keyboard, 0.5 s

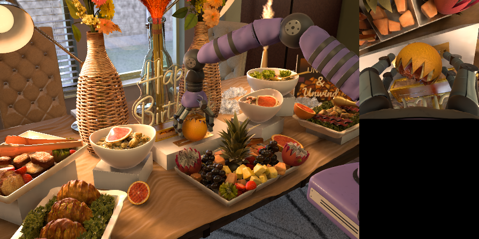R 48 526 1156, 0 100 0, -93 0 -36, 100, tips 18 -58 146, 18 58 147, -18 58 147, -18 -59 147. Camera 627, 0 39 92, 100 1 0

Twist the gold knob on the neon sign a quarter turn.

> d8 r71 w2 k1 e3 j1 x34 thumb 0 11 0 index 0 -20 0 middle 0 -20 0 ring 0 19 0
